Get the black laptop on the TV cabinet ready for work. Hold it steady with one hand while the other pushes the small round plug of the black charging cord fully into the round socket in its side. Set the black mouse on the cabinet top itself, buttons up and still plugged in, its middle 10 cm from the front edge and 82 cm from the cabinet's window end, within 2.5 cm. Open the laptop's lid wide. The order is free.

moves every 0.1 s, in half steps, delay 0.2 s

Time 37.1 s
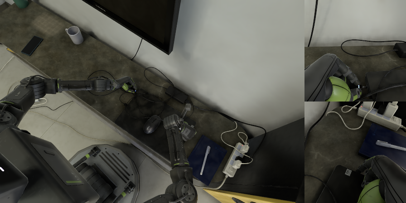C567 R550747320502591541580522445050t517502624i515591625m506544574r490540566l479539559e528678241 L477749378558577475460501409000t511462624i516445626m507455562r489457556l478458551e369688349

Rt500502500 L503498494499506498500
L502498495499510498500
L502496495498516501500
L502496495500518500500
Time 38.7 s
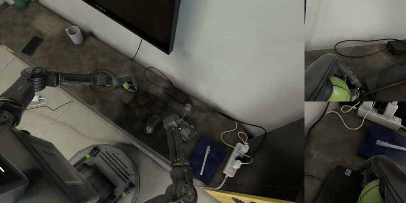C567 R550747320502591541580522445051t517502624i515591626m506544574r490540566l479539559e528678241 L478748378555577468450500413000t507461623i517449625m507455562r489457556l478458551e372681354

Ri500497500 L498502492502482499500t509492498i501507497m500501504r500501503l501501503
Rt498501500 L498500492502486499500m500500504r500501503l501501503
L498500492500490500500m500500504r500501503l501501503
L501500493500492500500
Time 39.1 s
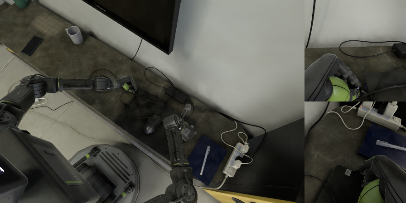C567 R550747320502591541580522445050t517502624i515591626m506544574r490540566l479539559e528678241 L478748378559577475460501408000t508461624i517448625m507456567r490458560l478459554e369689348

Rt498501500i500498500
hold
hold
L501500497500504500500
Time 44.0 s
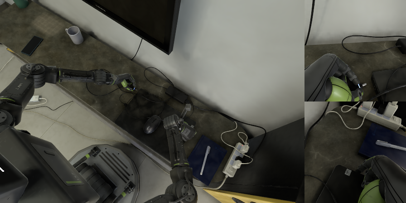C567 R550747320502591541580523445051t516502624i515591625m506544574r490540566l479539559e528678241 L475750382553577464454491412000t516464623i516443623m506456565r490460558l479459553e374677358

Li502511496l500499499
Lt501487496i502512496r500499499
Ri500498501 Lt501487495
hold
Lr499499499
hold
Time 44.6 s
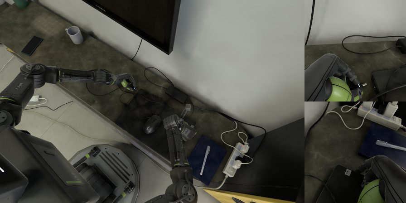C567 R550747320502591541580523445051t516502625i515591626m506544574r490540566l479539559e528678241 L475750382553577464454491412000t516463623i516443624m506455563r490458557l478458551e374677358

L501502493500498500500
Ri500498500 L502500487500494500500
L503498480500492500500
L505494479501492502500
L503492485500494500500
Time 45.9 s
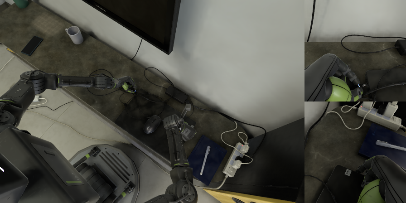C567 R550747320502591541580523445051t516502625i515591626m506544574r490540566l479539559e528678241 L477749377555577469461491408000t515463623i516443625m506455563r490457556l478458551e371683353

L499498494
L499498494
Rt499502499 L498498492
Ri500498501
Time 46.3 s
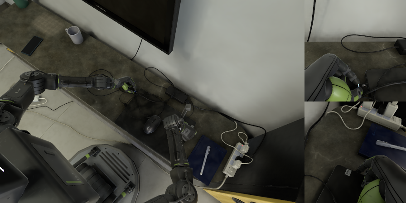C567 R550747320502591541580523445051t516502625i515591625m506544574r490540566l479539559e529678241 L476749377555577469461491408000t515463623i516443625m507455563r490457556l478458551e370684353

L499500494
Rt499502500 L500500496500504500500
L500498496500510500500
R500500500 L504498498500516500500
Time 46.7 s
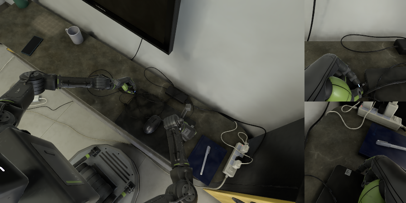C567 R550747320502591541580523445051t516502624i515592625m506544574r490540566l479539559e528678241 L476749376555577469461491409000t516463623i516443625m507455563r490457556l478458551e370684353

Rt499502501 L504500500500520500500
L506500499500520500500
L508498498499520498500
L511500492497520499500e548436536
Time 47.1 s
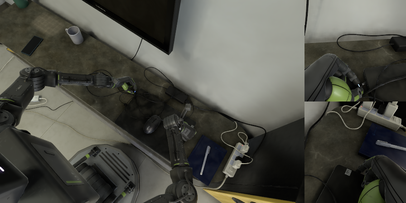C567 R550747320502591541580523445051t516502624i515592625m506544574r490540566l479539559e528678241 L476749377551577463450491414000t516463623i516443625m506455563r490457556l478458551e373677357

L511498499500516500500e556434534
L505496502e537458519
Ri501496500 L503498501e514484506
Le505496502
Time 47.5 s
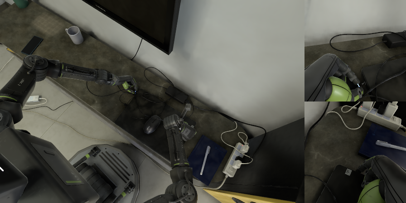C567 R550747320502591541580523445051t516503625i515592625m506544574r490540566l479539559e529678241 L478749377547577457441491420000t516463623i516443625m506455563r490457556l478458551e382666363

hold
Ri500497501
hold
hold
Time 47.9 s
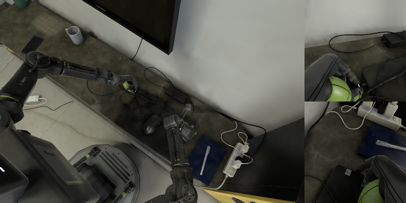C567 R550747320502591541580523445051t516502625i516592625m506544574r490540566l479539559e529678241 L478749377547577457441491420000t515462623i516443625m507455563r490457556l478458551e382665364

hold
Ri500496500 L503498496t502484494i503517493
L503498494t502482493i503518492
R496500502 L507498492498498501500
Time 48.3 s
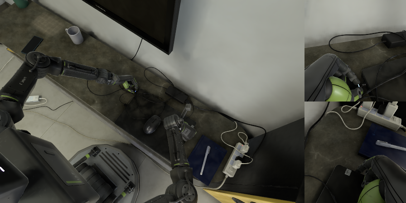C567 R550747320502591541580523445051t516502625i515592626m506544574r490540566l479539559e528678241 L478749377547577457440491420000t515462623i516443625m506455563r490457556l478458551e382665364

R495500503t500501500 L509500491
R493500504i499496501 L510500488498498501500
R491502505i499495501 L511500487499498503500
L513502486498498501500
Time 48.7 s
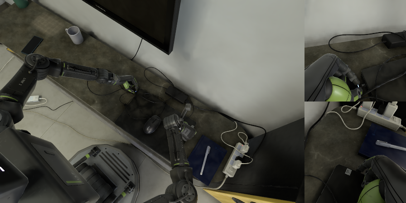C567 R550747320502591540580522445051t516503625i515594625m506544574r490540566l479539559e528678241 L478749377547577457442490419000t514462623i516443624m506455563r490457556l478458551e381668362

R491502505i500491501 L514502484498498501500
R492502506 L514502484
Rt499500500i501488501 L514502484
Ri501486501
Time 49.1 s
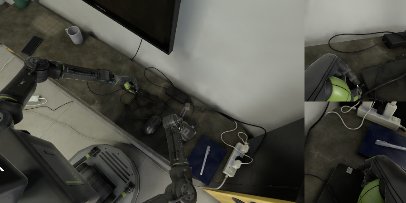C567 R550747320503592540580522444053t517503625i514597625m506544574r490540566l479539559e528678242 L479749376546578457444489418000t513462623i516443624m507455563r490457556l478458551e380671361

Ri501485501
Ri501484501
Rt498500500i501483502
Ri502482502
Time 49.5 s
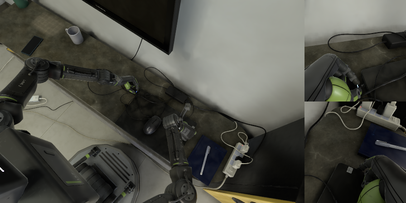C567 R550747320503592540580522444053t517502624i514597624m506544574r490540566l479539559e528678241 L480749376546578457444489418000t513462623i516443624m507455563r490457556l478458551e380671361

Ri502481502
Ri502479501
Rt497500500i501479501
Ri501478501
Rt497501500i501477501
R487500509 L510502488
Rt497502500i502476501 Lt505480492i504519492
R485500510i502475500 L509502486499500498500t505477490i504522490
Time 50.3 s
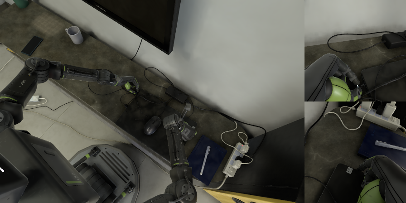C567 R551747319503592540580521444054t517501624i515596625m506544574r490540566l479539559e528678241 L480749376546578457444488418000t513462623i516443624m507455563r490457556l478458551e380671361

R484500513t496502499i502474500 L510502485
R481500515 L517498482497500499500
R475500518t496502500i502473500 L517500480i501522489
R474500518t496503500i502472500 L517502480497500499500t505477490
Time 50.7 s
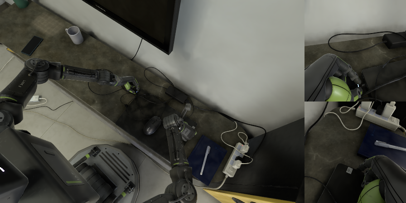C567 R551747319504592540580521443054t516501624i515596625m506544574r490540566l479539559e528678242 L480749376546578458445488417000t513462623i518444624m506455563r490457556l478458551e380672361

Ri501470500 L517502477
R476502519t496502500i501469500
Ri502467499
R475502518i502466499
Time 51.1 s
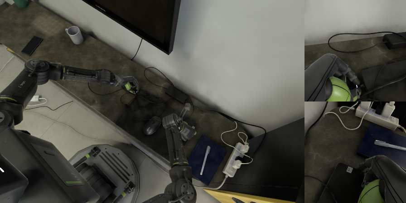C567 R550747320504592540579521443053t515503624i515597624m506544574r490540566l479539559e528679242 L480749376546578458446487417000t511462623i516444624m506455563r490457556l478458551e380673360

Ri502465499
Rt496502501i502463499
hold
Ri503462498
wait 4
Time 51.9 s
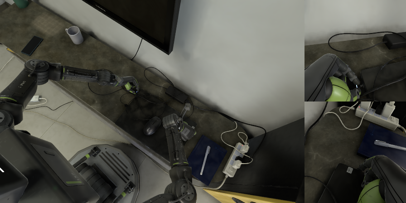C567 R550747320504592540579521443053t515503625i515597625m506544574r490540566l479539559e528679242 L480749376546578458446487417000t511462623i516444624m506455563r490457556l478458551e379673360

hold
hold
Rt497502499
hold
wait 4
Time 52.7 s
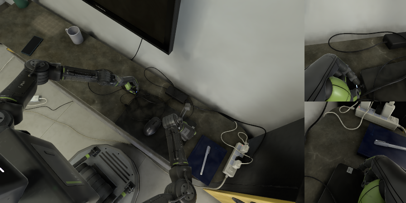C567 R550747320504592539579521443053t515502624i515596624m506544574r490540566l479539559e528679242 L480749376546578458446487417000t511462623i516444624m506455563r490457556l478458551e379673360

hold
hold
Rt496503501
hold
hold
hold
Rt497503500
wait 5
Rt497502500
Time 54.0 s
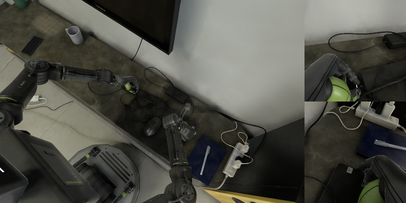C567 R550747320504592540579521443053t515502625i515596625m506544574r490540566l479539559e528679242 L480749376546578458446487417000t511462623i516444624m506455563r490457556l478458551e379673360

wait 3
R476502519 L518502479
L517500477t508474489i505525488
L519498476t508474488i505526487
R475502520 L519498476
L519498476496502497500
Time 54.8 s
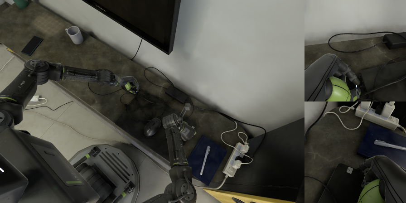C567 R550747320504592540579521443053t515502624i515596625m506544574r490540566l479539559e528679242 L480749376546578458446487417000t510461623i516444624m506455563r490457556l478458551e379673360

hold
hold
Ri504463498
hold
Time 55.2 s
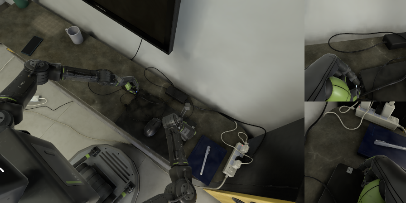C567 R550747320504592540579521443053t515502624i515596625m506544574r490540566l479539559e528679242 L480748375546578458447487416000t510461622i516444624m506455563r490457556l478458551e379673360

Ri503463498
hold
hold
hold
hold
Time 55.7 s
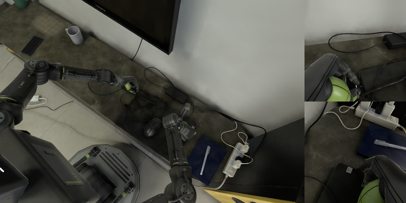C567 R550747320504592540579521443053t516502624i516596625m506544574r490540566l479539559e528679242 L480748375546578458447487416000t510461622i516444624m506455563r490457556l478458551e379673360

Rt496502500
hold
Ri502463498
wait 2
Ri502463498 L519502476498502496500
R475502520 L520502474498500496500t509470485i506530484
R473502521 L521502471496496497500t509471486i506528485
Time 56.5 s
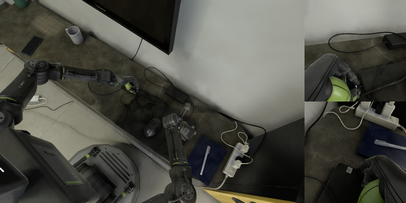C567 R550747320504592540579521443053t516502624i515597625m506544574r490540566l479539559e528679242 L480748375547578459447487416000t510461622i516444624m506455563r490457556l478458551e379673360

Rt496501500i502463498 L523502470496494497500i506529485
R471502522 L523502470496496497500t508476490i505524489r500500501
L523502470496498497500t508481493i504519492m500500501
Lt507487496i503515495m500500502r500501502l501501501
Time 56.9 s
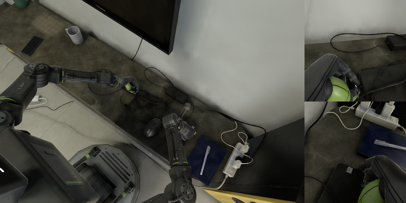C567 R550747320504592540579521443053t516503624i515597624m506544574r490540566l479539559e528679242 L481748375548578461452486413000t509460622i516444624m506455563r490457556l478458551e377677358

Lt507492498i502510497m500501503r500501502l501501502
Rt496501499 Lt506496500i501505499m500501504r500501503l501501503
Lm500501504r500501503l500501503
hold
